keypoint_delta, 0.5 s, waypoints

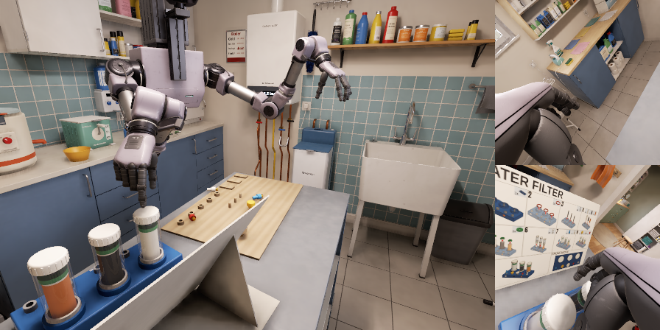R -238 262 543, -2 100 0, 2 0 -100, 54, tips 15 -1 124, 25 92 126, 5 43 74, -11 40 66, -27 38 59. L 333 73 1053, 0 100 0, -62 0 78, 96, tips 15 12 123, 26 -105 124, 5 -106 125, -16 -106 122, -40 -102 103. Base. Camera 496, 0 33 94, 100 -1 0

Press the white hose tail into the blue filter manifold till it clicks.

R529488533462498452491496515t500521500i498480500m500500500r500500499l500500500 L500500500t500500500 B500500500
